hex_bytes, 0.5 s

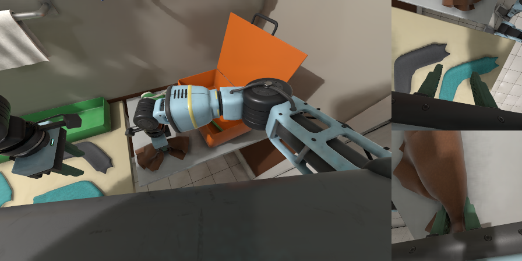R -138 503 247, 1 100 1, -39 0 92, 21. L -333 358 123, 0 100 1, 38 0 -92, 50. Base. Head -6 57. Camera 1307, 0 84 54, 100 0 0

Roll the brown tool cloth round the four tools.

7FD80D808800800800E5E8008008008008008008BB800800800800800
